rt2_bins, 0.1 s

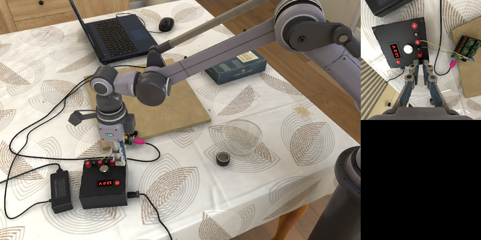R 576 112 81, 0 0 -100, 28 -96 0, 9. Camera 242 555 715, 26 -68 -69, -93 -36 -1

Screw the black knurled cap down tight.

0 128 129 128 128 128 85 236
